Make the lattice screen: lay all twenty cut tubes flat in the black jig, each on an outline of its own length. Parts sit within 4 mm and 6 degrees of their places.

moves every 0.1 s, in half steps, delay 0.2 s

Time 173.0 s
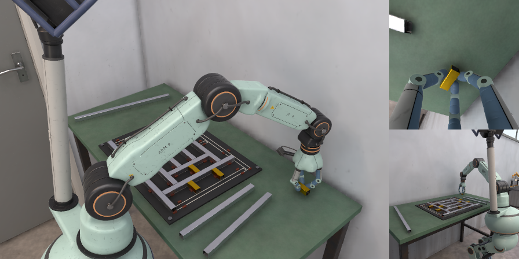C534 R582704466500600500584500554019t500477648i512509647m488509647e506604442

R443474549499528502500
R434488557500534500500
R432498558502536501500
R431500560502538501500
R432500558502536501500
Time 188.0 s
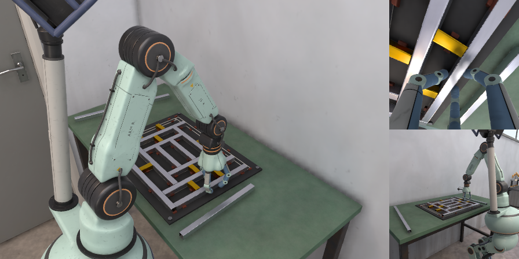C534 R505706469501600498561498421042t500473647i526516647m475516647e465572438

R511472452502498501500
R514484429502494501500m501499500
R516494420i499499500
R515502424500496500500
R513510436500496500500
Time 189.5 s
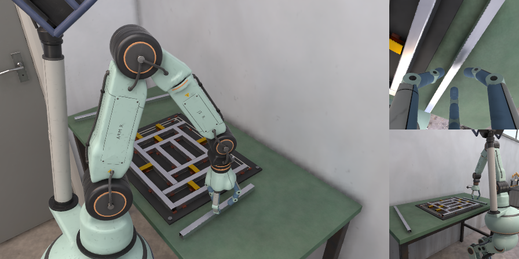C534 R511703443501600500565500424044t500470647i526515647m474515647e462569429

R500516500
R500530500
R502530501
R500522500
R498514499
R500504500
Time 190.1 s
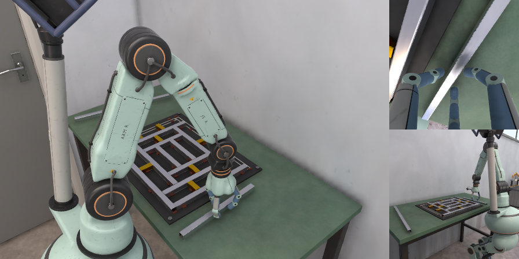C534 R510709443500600500565500424044t500470647i526515647m474515647e467571431

hold
hold
Rt500504501i497498500m503498500
Rt500503501
Rt500503501i497498500m503498500
Rt500504501i496498500m504498500
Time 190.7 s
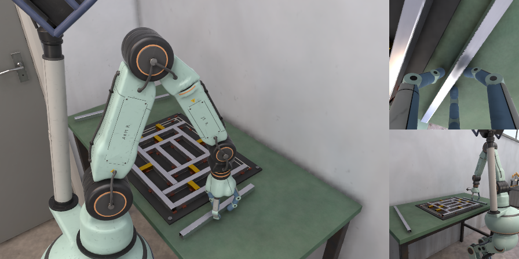C534 R510709443500600500565500424039t500472648i524514647m476514647e468571431

Rt500505500m504498500
Rt500506499
Rt500507499m501499500
Rt500507499
Rt500507499i499499500m501498500
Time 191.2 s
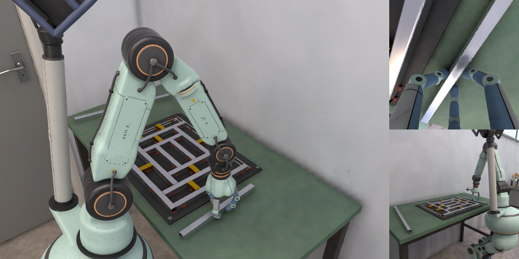C534 R510709443501600500565500424030t500479648i520512647m480512647e468571431

Rt500508498i498497500m501497499
Rt500510496i498495499m501495498
Rt500512495i498494499m501494498
Ri497492498m502493498
R500492500m503492498
R500482500
R500466500
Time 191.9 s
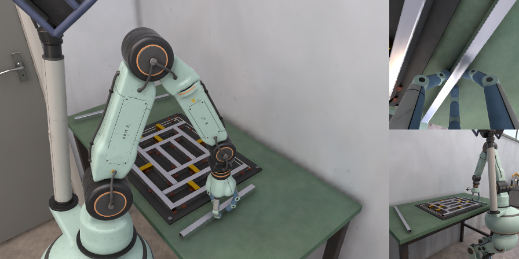C534 R510709443500600500565500424028t500482648i520513647m480513647e467571431

R500452500
R500450500
R498456499
R500468500
R500480500
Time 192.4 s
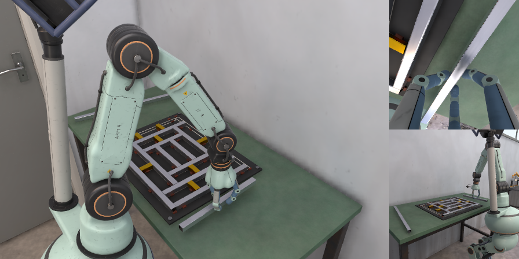C534 R510698443501600500565500424028t500482648i520513647m480513647e457567427

hold
R500498500
hold
hold
B500501500
B500503500
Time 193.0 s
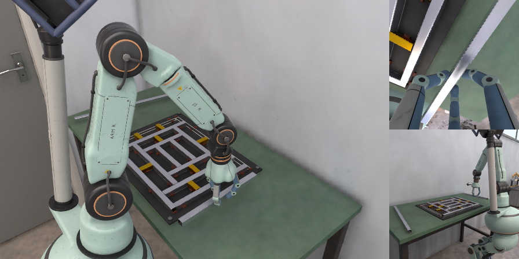C534 R511695443501600500565500424028t500482648i520513647m480513647e455566427

B500506500
B500509500
B500512500
B500515500
B500518500
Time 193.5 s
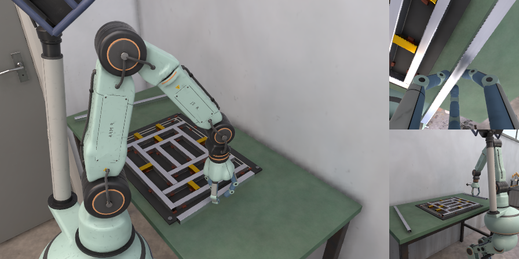C534 R508695446500600500565500424028t500482648i520513647m480513647e453566430

B500520499
B500523499
B500525500
B500528500
B500530500
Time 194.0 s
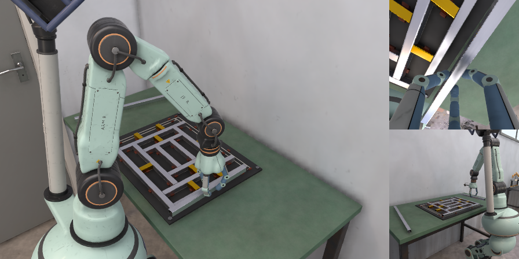C534 R501695455500600500565500424028t500482648i520513647m480513647e446566439

B500531500
B500534500
B500535499
B500536499
B500537500
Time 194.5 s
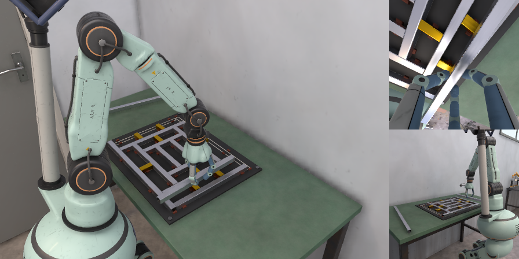C534 R490695470501600500565500424028t500482648i520513647m480513647e435566453

B500538500
B500538499
B500539499
B500539500
B500538500
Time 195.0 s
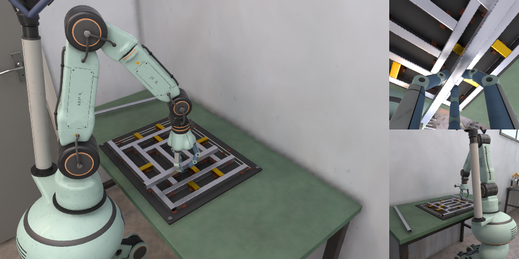C534 R477695486500600500564500423028t500482648i520513647m480513647e422566470

B501537499
B501537499
B500537500
B500535500
B500534500
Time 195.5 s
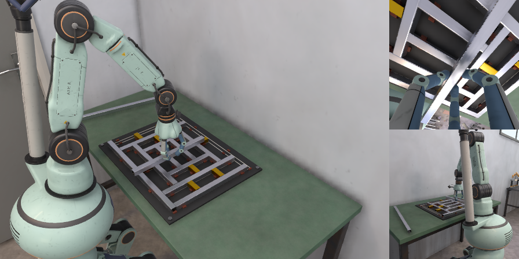C534 R465695503501600500564500423028t500482648i520513647m480513647e409566487

B500532500
B500531499
B500529499
B500526500
B500524500
